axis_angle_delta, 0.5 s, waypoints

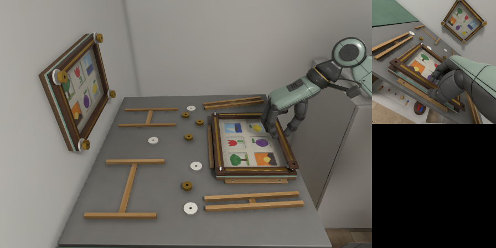R 539 38 835, 2 1 -100, 85 52 3, 17, tips 19 38 148, 31 74 150, 9 75 150, -14 51 67. Base. Camera 416 686 1306, 47 -66 -58, -83 -55 -4

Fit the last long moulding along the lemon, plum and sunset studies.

position: 0.0 0.0 -0.6; rotation: -0.27 0.96 0.04 0.5; gripper: 0.3; thumb: 0.1 1.3 -0.4; index: -0.1 -0.7 -0.2; middle: -0.1 -0.8 -0.3; ring: 0.0 -0.1 0.1
base: 0.0 0.0 0.0
